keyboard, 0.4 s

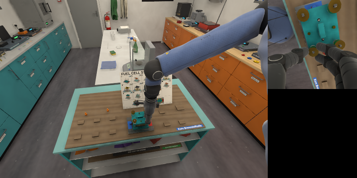R 87 618 406, 0 100 1, 16 -1 99, 15, tips 0 -20 177, 15 18 178, -15 18 178. Base. Head -4 42. Camera 755, 0 67 74, 100 0 0

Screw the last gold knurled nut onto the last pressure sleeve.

> a1 w1 e31 x15 thumb 0 1 -1 index 0 -2 0
